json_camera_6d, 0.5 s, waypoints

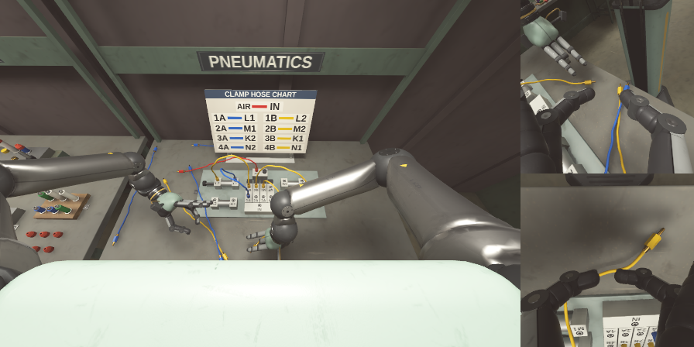R 57 276 694, -5 51 86, -100 2 -7, 15, tips 0 -18 129, 23 101 130, 0 15 130, -23 102 129. L -249 187 625, 72 70 5, -70 72 -2, 29, tips 0 24 145, 23 -101 131, 0 -22 147, -23 -101 131. Base. Head 0 57. Camera 818, 0 -54 -84
{"right": {"position": [0.057, 0.276, 0.694], "rotation": [0.055, 0.860, -0.507, -0.997, 0.023, -0.069], "gripper": 0.015, "thumb": [0.000, -0.018, 0.129], "index": [0.023, 0.101, 0.130], "middle": [0.000, 0.015, 0.130], "ring": [-0.023, 0.102, 0.129]}, "left": {"position": [-0.249, 0.187, 0.625], "rotation": [0.047, 0.022, -0.999, -0.696, 0.718, -0.017], "gripper": 0.029, "thumb": [0.000, 0.024, 0.145], "index": [0.023, -0.101, 0.131], "middle": [0.000, -0.022, 0.147], "ring": [-0.023, -0.101, 0.131]}, "base": [0.000, 0.000, 0.000], "head": [0.000, 0.999]}

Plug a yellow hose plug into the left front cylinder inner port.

{"right": {"position": [-0.016, 0.286, 0.703], "rotation": [-0.542, 0.711, -0.448, -0.839, -0.493, 0.231], "gripper": 0.016, "thumb": [0.000, -0.018, 0.129], "index": [0.023, 0.102, 0.129], "middle": [0.000, 0.015, 0.130], "ring": [-0.023, 0.102, 0.130]}, "left": {"position": [-0.248, 0.187, 0.626], "rotation": [0.045, 0.024, -0.999, -0.697, 0.717, -0.014], "gripper": 0.030, "thumb": [0.000, 0.025, 0.145], "index": [0.023, -0.103, 0.129], "middle": [0.000, -0.023, 0.147], "ring": [-0.023, -0.103, 0.129]}, "base": [0.000, 0.000, 0.000], "head": [0.000, 0.999]}
